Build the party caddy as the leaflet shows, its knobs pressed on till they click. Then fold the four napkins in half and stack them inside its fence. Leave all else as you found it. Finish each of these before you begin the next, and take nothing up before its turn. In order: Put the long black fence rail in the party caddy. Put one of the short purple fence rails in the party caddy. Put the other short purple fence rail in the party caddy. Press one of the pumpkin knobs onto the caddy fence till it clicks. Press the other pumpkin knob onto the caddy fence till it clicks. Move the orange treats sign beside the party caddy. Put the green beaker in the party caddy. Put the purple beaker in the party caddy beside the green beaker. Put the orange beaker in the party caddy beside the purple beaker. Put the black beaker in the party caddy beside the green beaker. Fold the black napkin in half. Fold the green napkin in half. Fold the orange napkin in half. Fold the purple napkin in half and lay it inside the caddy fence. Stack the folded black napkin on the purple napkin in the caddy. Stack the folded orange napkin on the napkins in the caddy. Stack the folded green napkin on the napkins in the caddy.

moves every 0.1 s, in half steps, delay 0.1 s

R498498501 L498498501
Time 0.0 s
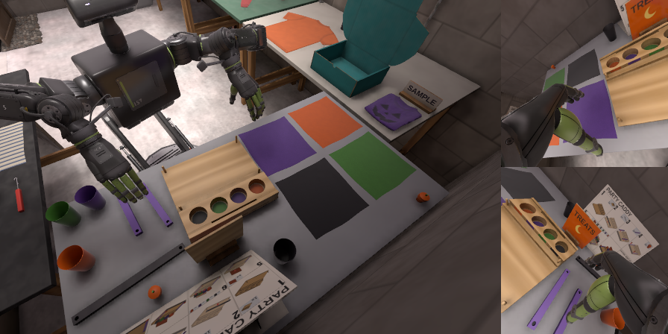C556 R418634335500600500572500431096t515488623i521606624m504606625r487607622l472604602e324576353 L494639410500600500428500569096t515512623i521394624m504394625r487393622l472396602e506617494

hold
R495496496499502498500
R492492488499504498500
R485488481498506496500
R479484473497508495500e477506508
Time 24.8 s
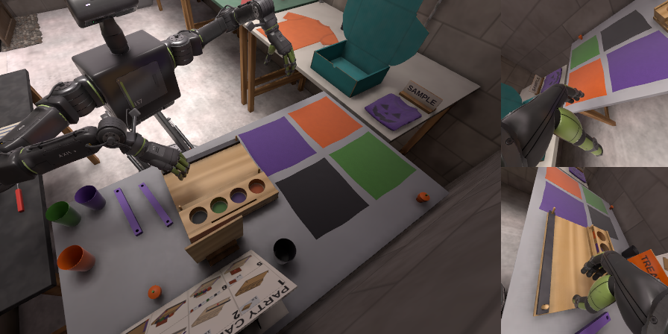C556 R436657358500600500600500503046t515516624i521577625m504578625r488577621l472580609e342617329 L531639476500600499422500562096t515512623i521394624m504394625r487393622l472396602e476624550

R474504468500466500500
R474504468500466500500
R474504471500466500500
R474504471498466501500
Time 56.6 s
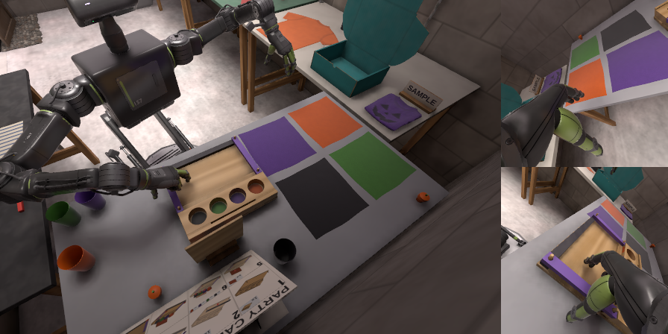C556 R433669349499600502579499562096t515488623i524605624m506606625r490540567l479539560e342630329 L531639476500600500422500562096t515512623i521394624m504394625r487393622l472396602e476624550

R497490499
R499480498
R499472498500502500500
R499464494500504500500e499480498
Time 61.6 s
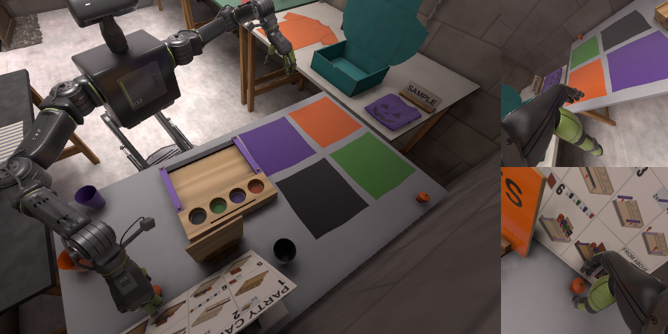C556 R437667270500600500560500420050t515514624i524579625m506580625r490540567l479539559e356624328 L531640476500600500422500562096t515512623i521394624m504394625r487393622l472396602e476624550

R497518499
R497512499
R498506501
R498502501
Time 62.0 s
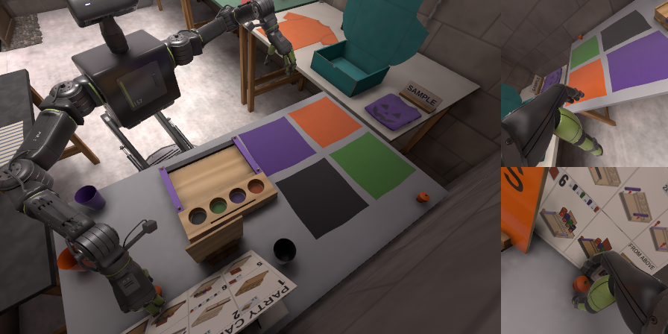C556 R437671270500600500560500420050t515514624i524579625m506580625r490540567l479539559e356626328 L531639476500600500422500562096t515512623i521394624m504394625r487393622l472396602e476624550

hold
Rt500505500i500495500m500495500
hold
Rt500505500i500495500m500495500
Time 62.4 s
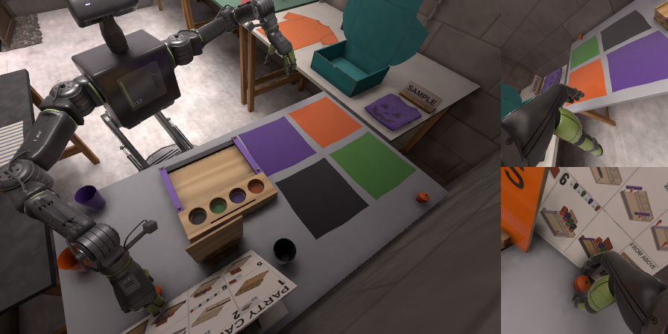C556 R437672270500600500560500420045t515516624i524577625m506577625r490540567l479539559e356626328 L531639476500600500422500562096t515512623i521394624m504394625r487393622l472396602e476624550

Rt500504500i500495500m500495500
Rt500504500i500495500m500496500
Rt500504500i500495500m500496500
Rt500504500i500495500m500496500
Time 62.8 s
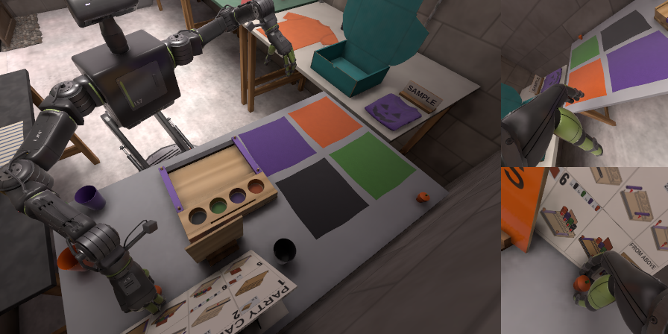C556 R436672270500600500560500420034t515522624i524570625m506571625r490540567l479539559e356626328 L531639476500600500422500562096t515512623i521394624m504394625r487393622l472396602e476624550

Rt500504500i500495500m500496500
Rt500505500i500495500m500496500
Rt500501500i500499500m501500500
Rt501516496i499493498m500494498r500500498l500500499
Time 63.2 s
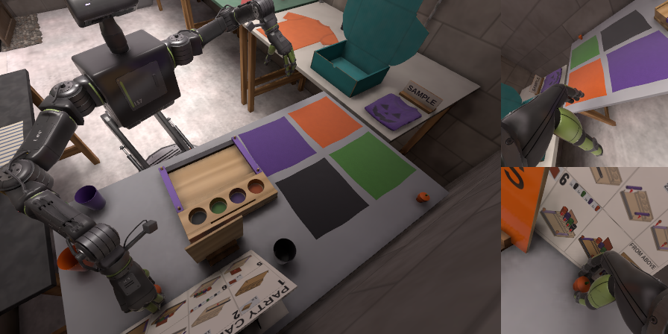C556 R437672270500600500560500420028t515524625i524566626m506568625r490540567l479539559e356626328 L531639476500600500422500562096t515512623i521394624m504394625r487393622l472396602e476624550

Rt503532488i498486495m499486494r500500497l500500497
Rt505541481i497480492m499481491
Rt505539482m499481491r500500497
Rt504539482i497479492m499479491r500500497l501501498
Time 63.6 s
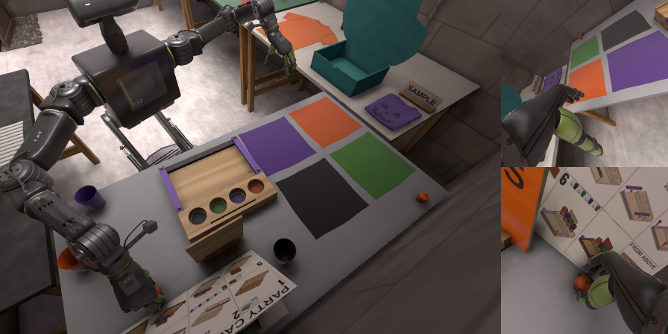C556 R437672270500600500560500420024t516528624i524566625m506568625r490540564l479539557e356626328 L531640476500600500422500562096t515512623i521394624m504394625r487393622l472396602e476624550

Rl501501498
Rr500500497l501501498
Rl500500498
Rr500500497l500500498
hold
R498494501i496479492r500501498l500501498
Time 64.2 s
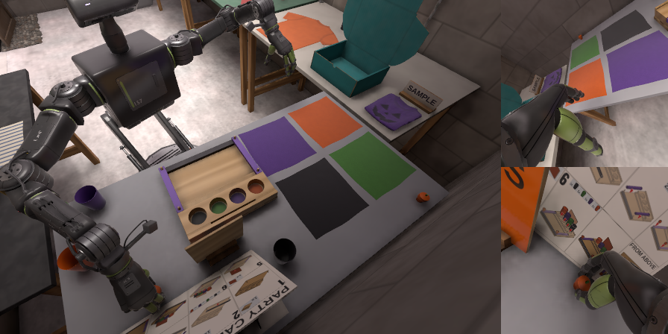C556 R437672270500600500560500420023t516528624i524565625m505567625r490540559l479540553e356626328 L531639476500600500422500562096t515512623i521394624m504394625r487393622l472396602e476624550

R498488501
R496476502
R496468505r499501499l500501499e494482501
R494460510e491476500
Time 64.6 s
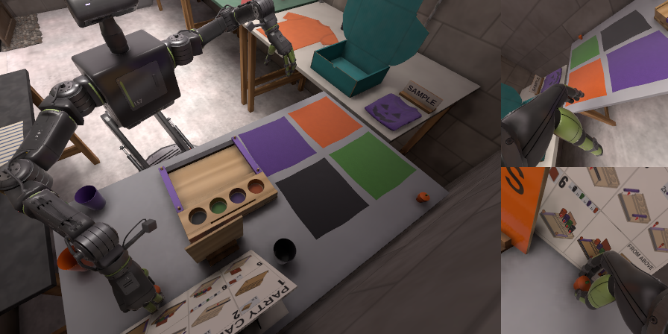C556 R436670270500600500560500420024t516528624i523566625m505567625r490541557l479541552e355625328 L531640476500600500422500562096t515512623i521394624m504394625r487393622l472396602e476624550

R492454515
R491450527i498478492r500502499
R489448540
R487450554500496500500
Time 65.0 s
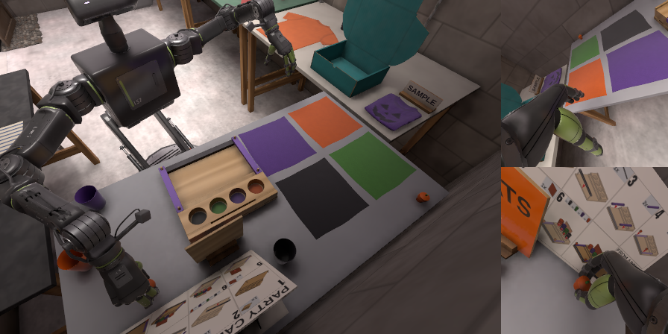C556 R435660274500600500560500420024t516528624i523566625m505567625r490542556l478542551e353620328 L531640476500600500422500562096t515512623i521394624m504394625r487393622l472396602e476623550

R486458564500490500500
R486470568500484500500
R487480570503478501500
R489488571503474501500
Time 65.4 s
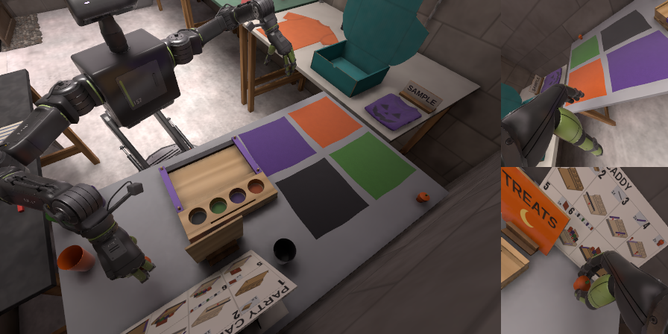C556 R432652287500600499565499424023t516528624i525565625m505567625r490543556l478542551e344618329 L531640476500600500422500562096t515512623i521394624m504394625r487393622l472396602e476623550

R489494569502470499500
R489496571502468499500
R489496571501468502500e468496508
R489498571501466502500
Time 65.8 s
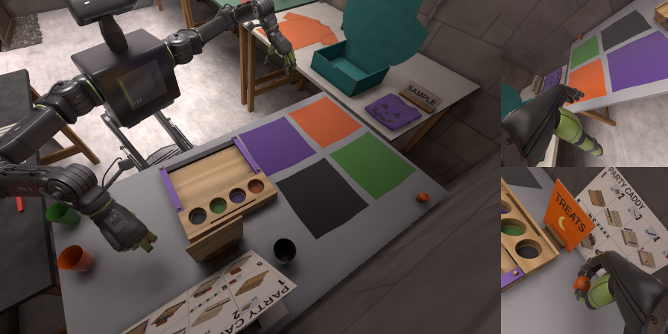C556 R430650302500600500580499440023t516528624i525565625m505567625r490543556l478542551e337619330 L531639476500600500422500562096t515512623i521394624m504394625r487393622l472396602e476623550

R489498571502466499500
R489498571502466499500
R488498572503466501500t503538482
R488498572503466501500
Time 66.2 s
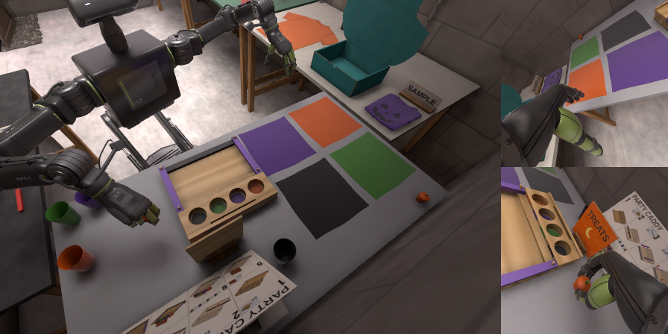C556 R428650318500600499592500462023t516528624i525565625m505567625r490543556l478542551e331619331 L531639476500600499422500562096t515512623i521394624m504394625r487393622l472396602e476624550

R489498571500468500500
R489498571500468500500
R489498571502468499500
R490498568502468499500
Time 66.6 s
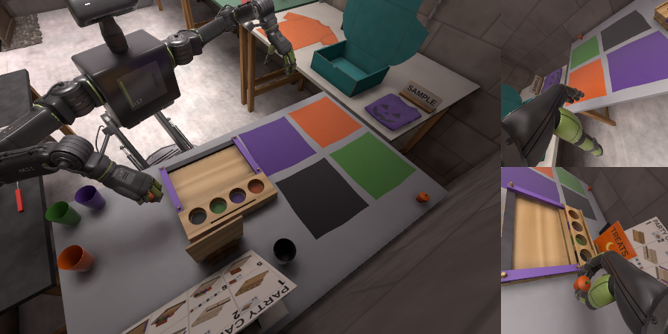C556 R425650334500600499599500486023t515528624i525565625m505567625r490543556l478542551e328620332 L531639476500600500422500562096t515512623i521394624m504394625r487393622l472396602e476624550

R490498568501468502500
R490498568501468502500
R490500568502468499500e498494501
R492504563502474499500
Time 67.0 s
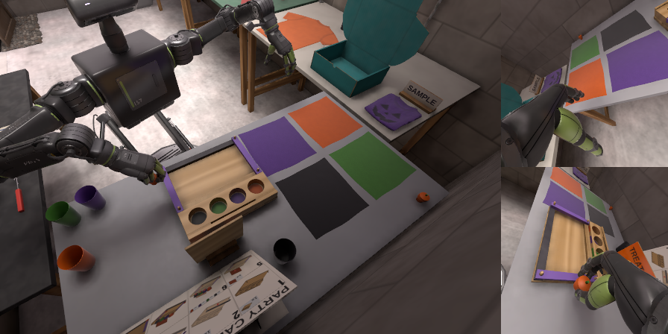C556 R423650349500600499600500510023t515528624i525565625m505567625r490543556l478542551e327620332 L531639476500600500422500562096t515512623i521394624m504394625r487393622l472396602e476624550

R493508556500480500500
R494514548503484501500
R496518540503490501500
R498518530
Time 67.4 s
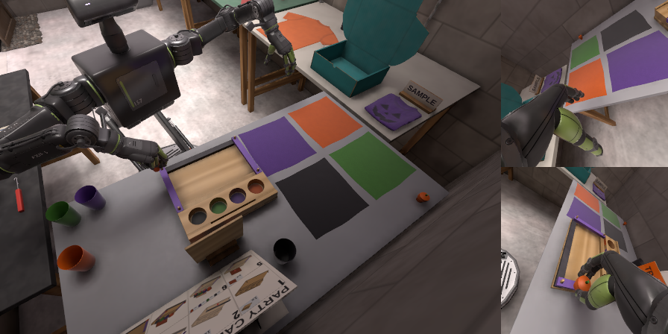C556 R421652361500600500597500526023t515528624i525565625m505567625r490543556l478542551e328619332 L531639476500600500422500562096t515512623i521394624m504394625r487393622l472396602e476624550

R498516522500498500500
R498512514
R499506507
R499502503
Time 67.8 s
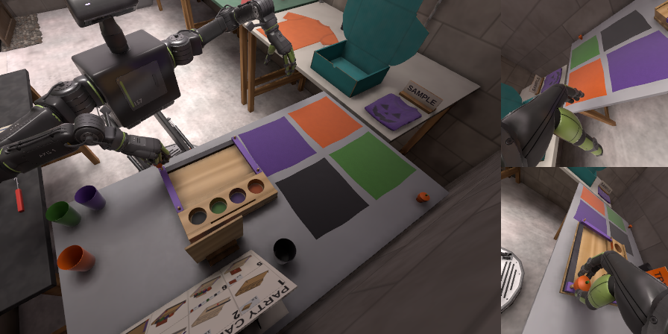C556 R421655367500600500596500528023t515528624i525565625m505567625r490543556l478542551e329620332 L531639476500600500422500562096t515512623i521394624m504394625r487393622l472396602e476624550

hold
hold
hold
R499500498t504544477i495475489m500476488
R501502497t505545476i495474489m500475488
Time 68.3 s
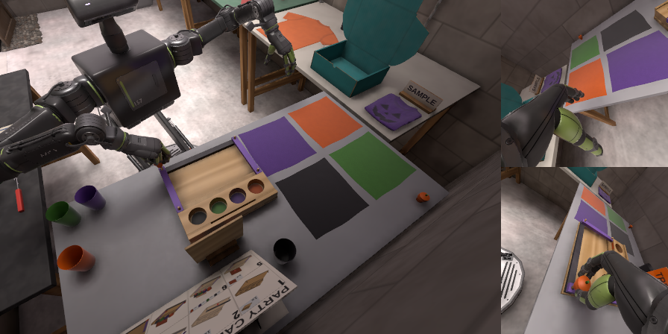C556 R421656367500600500596500528023t515528624i525565625m505567625r490543556l478542551e329620332 L531639476500600500422500562096t515512623i521394624m504394625r487393622l472396602e476624550

R501504497
R502506499m504475487
R500506500t503542479i498477490
R499506498t501535485i498480493m505479490r500501499
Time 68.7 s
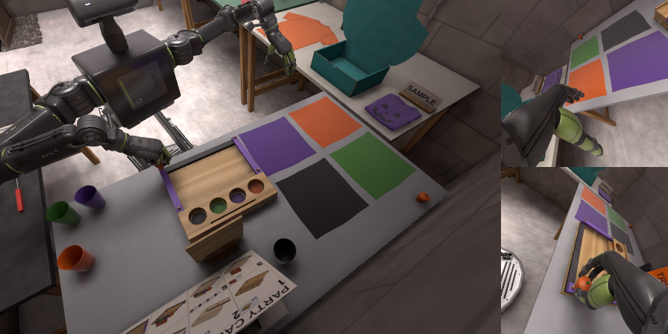C556 R421657367500600500596500528021t516529624i523564625m500566624r490543556l478542551e329621332 L531639476500600500422500562096t515512623i521394624m504394625r487393622l472396602e476624550

R499506498t500533486i496482493m501481491
R499506498t502533486m501481492
R497506499m502480491
R499504498
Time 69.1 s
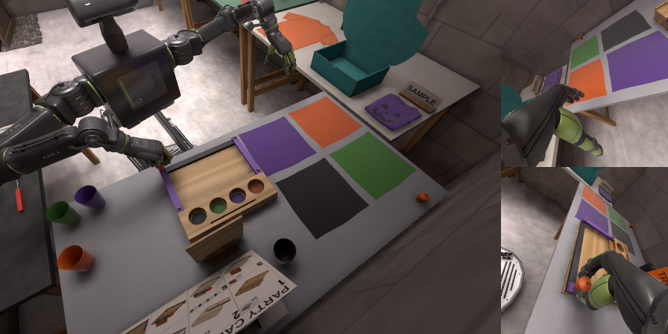C556 R421658367500600500596500528023t511528624i524563625m506568625r490544555l478542551e329621332 L531639476500600500422500562096t515512623i521394624m504394625r487393622l472396602e476624550

R500504500t507533487i497484494m499480491r500499500
R500504500
R499504498t510534487m500479491
R499506498t511538483i497483493m500477489
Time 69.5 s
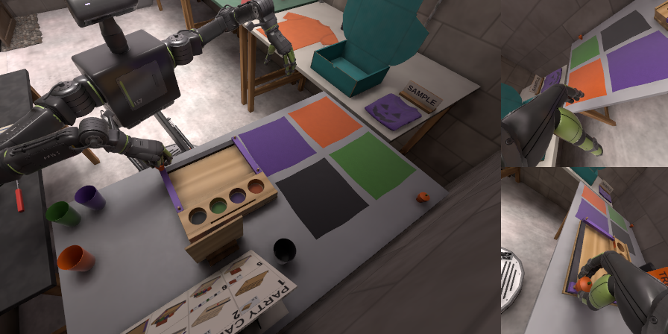C556 R421659367500600500596500528022t509528623i524562624m505569625r490543556l478542551e329622332 L531639476500600499422500562096t515512623i521394624m504394625r487393622l472396602e476624550

R497508499t512542480i497481492m500475488
R499500498500500500500t513546475i496478490m499473486
hold
R499500498
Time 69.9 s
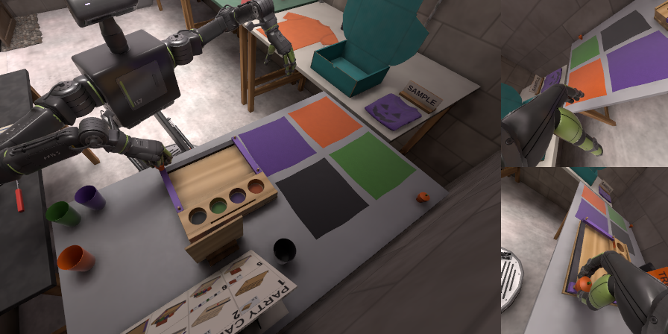C556 R422659367500600499596500528022t510528623i523562624m506568625r490543556l478542551e329622332 L531639476500600499422500562096t515512623i521394624m504394625r487393622l472396602e476624550

Rt513546475i499478491
hold
hold
Rt509543478i494477490
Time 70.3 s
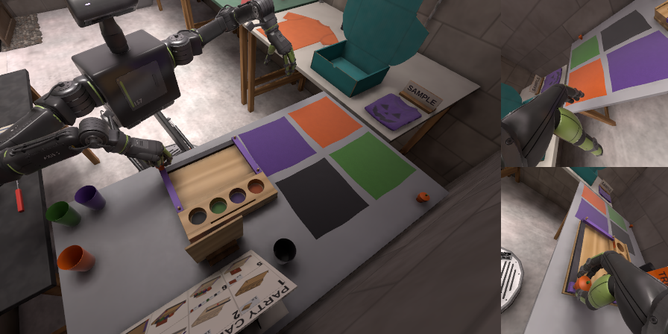C556 R422659367500600499596500528021t514528624i526562625m504568625r490543556l478542551e329622332 L531639476500600500422500562096t515512623i521394624m504394625r487393622l472396602e476624550

R498498501t506536484i493480492m501477490r499501499l500500499
R496498502t505529489i492484493m501481492
R497498504t505528490i491486494m500483493
R497498504t506528490i494487494m499483493l500500501
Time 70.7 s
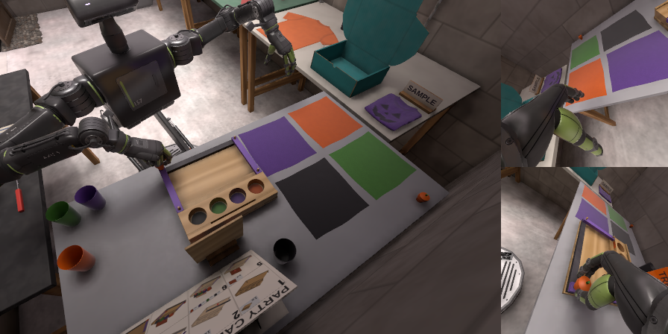C556 R421659367500600499596500528022t515527624i526561625m507568625r489544555l478542550e329622332 L531639476500600500422500562096t515512623i521394624m504394625r487393622l472396602e476624550

R496500502i496488495m499484493r500500501
Rt504529490i497489496m499486494
R499502498
R499504498t501528490
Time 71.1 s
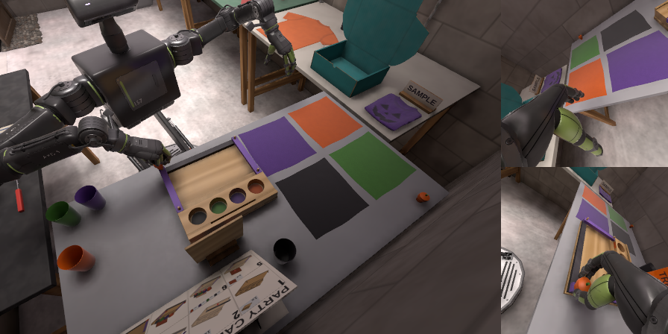C556 R421659368500600499596500528023t518527624i523562625m506566624r489543556l477542551e329622332 L531639476500600500422500562096t515512623i521394624m504394625r487393622l472396602e476624550

R499506498t501529489m501486494
R499506498t501533487i498486495m501484493
R499500498t501536485i498484494m500482493
Rt501538483i498483493m499482492
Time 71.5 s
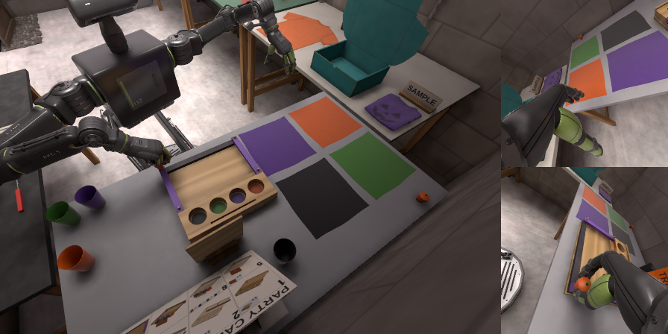C556 R421659368500600499596500528022t518527624i523562625m506566624r490544556l477542551e329622332 L531639476500600499422500562096t515512623i521394624m504394625r487393622l472396602e476624550

hold
hold
Rt501537484
hold
R501500497
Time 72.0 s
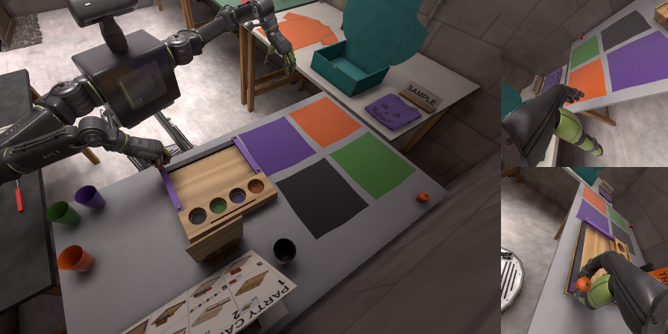C556 R421659368500600499596500528022t517527624i523562624m506566624r490544556l477542551e329622332 L531639476500600499422500562096t515512623i521394624m504394625r487393622l472396602e476624550

R504500498
R504498498t501535485i498485494m500482492
R504498498t499527490i498489496m501486494
Rt499526491
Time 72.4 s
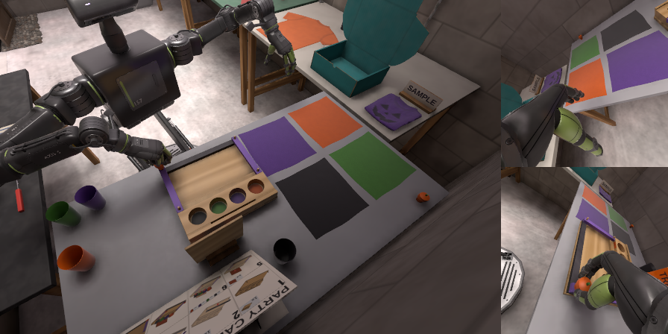C556 R421659368500600499596500528022t517527624i523562624m506567624r490543556l477542551e329622332 L531639476500600500422500562096t515512623i521394624m504394625r487393622l472396602e476624550

R499500498
R497502499
R497504499
R499506498t503529490
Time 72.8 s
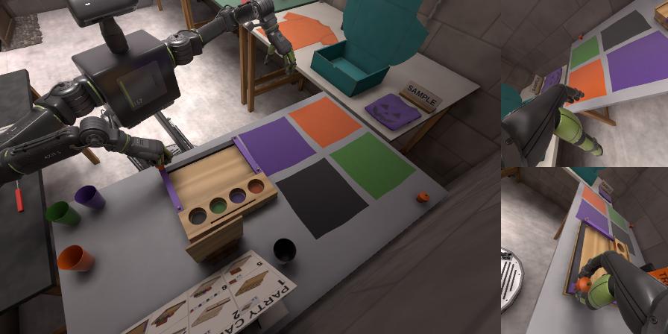C556 R422659368500600499596500528023t514527624i523562624m507568625r490544556l477542551e329622332 L531639476500600499422500562096t515512623i521394624m504394625r487393622l472396602e476624550

R499508498t504532488i498488496m499482493
Rt505536485i498486495m499481492
R499500498500500500500t506537484i498485495m499480492
hold
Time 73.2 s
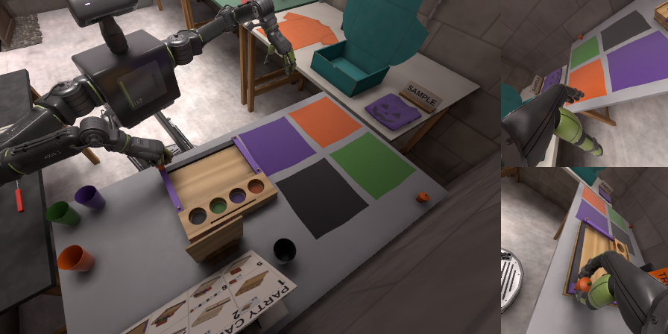C556 R422659368501600499596500528022t513527624i523561624m507568625r490544556l477542551e329622332 L531639476500600499422500562096t515512623i521394624m504394625r487393622l472396602e476624550

Rm498480491
hold
hold
hold
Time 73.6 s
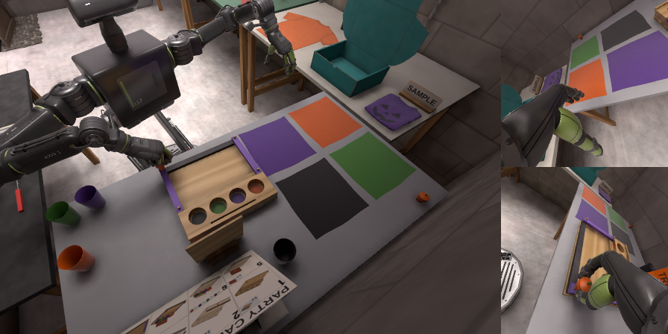C556 R422659368501600499596500528022t513527624i524561624m507568625r490544556l477542551e329622332 L531639476500600500422500562096t515512623i521394624m504394625r487393622l472396602e476624550

hold
R499502498501500502500t507537484m498479491
R499504498
R499506498
hold
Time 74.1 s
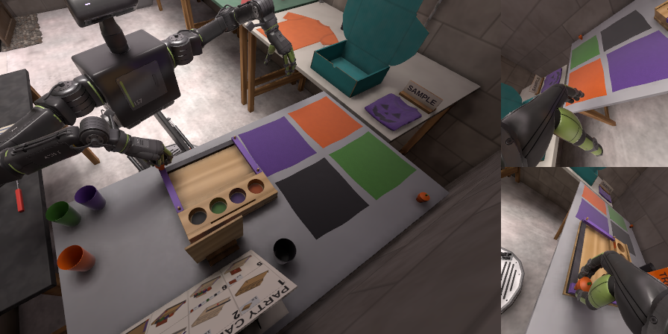C556 R422659368500600499596500528022t514528624i523561625m506568625r490544556l477542551e330622332 L531639476500600499422500562096t515512623i521394624m504394625r487393622l472396602e476624550

hold
R499504498
R497502499
hold
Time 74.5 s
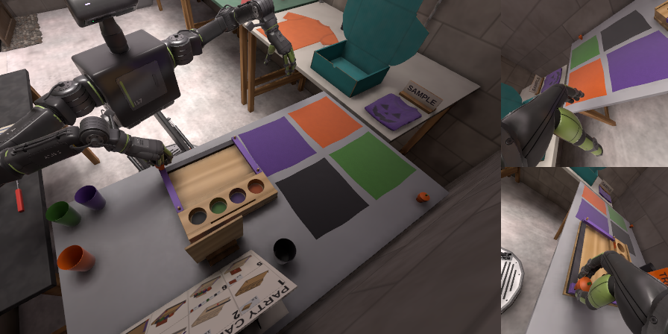C556 R422659368500600499596500528022t515528624i523561625m506568625r490544556l477542551e330622332 L531639476500600499422500562096t515512623i521394624m504394625r487393622l472396602e476624550

R499500498
R502500499t506536484i497485494m500478490
Rt506536485m500479490
R501498497t505528490i498489496m500483493r500500499
R500498496t505529489
